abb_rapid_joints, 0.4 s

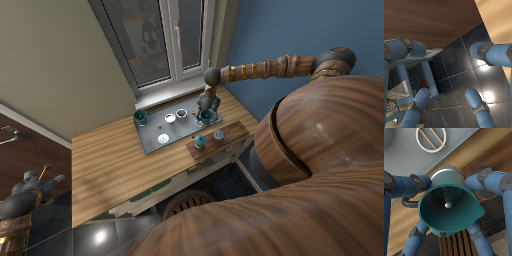R joints 75 92 -107 128 80 -76 -131, 508 -367 215, 1 0 -100, -100 -8 -1, 74, tips 0 -45 178, 46 1 178, 0 48 178, -47 0 179. L joints -68 -49 71 127 11 -73 120, 560 577 155, 59 40 -70, 28 -92 -29, 90, tips 0 55 179, 54 0 179, 0 -55 179, -54 0 179. Torso joints 467. Base. Head -29 57. Camera 96 -34 859, 48 -26 -84, -48 -88 0
T_ROB_R: MoveAbsJ [75.1,91.8,-106.6,128.0,80.4,-75.6,-130.9], vmax, fine, tool0;
T_ROB_R: g_MoveTo 73.7;
T_ROB_R: Set_thumb [0.0,-45.0,178.5];
T_ROB_R: Set_index [46.0,0.8,177.9];
T_ROB_R: Set_middle [-0.2,48.3,178.3];
T_ROB_R: Set_ring [-47.4,-0.3,178.7];
T_ROB_L: MoveAbsJ [-67.7,-49.0,70.8,127.2,11.0,-73.0,119.8], vmax, fine, tool0;
T_ROB_L: g_MoveTo 89.8;
T_ROB_L: Set_thumb [0.0,54.9,178.7];
T_ROB_L: Set_index [54.4,0.0,178.6];
T_ROB_L: Set_middle [0.0,-54.5,178.7];
T_ROB_L: Set_ring [-54.3,0.0,178.6];
Set_torso [466.9];
Set_base [0.0,0.0,0.0];
Set_head [-28.7,56.5];

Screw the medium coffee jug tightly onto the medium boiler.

T_ROB_R: MoveAbsJ [86.6,94.6,-110.1,135.7,78.7,-72.9,-147.7], vmax, fine, tool0;
T_ROB_R: g_MoveTo 58.8;
T_ROB_R: Set_thumb [0.0,-26.1,171.6];
T_ROB_R: Set_index [22.2,-0.5,168.7];
T_ROB_R: Set_middle [-2.7,21.3,168.3];
T_ROB_R: Set_ring [-19.5,-0.1,168.0];
T_ROB_L: MoveAbsJ [-67.9,-48.9,70.8,127.0,10.9,-73.0,119.8], vmax, fine, tool0;
T_ROB_L: g_MoveTo 89.9;
T_ROB_L: Set_index [54.2,0.0,178.2];
T_ROB_L: Set_middle [0.0,-54.3,179.1];
T_ROB_L: Set_ring [-54.1,0.0,178.2];
Set_base [0.1,0.0,0.0];
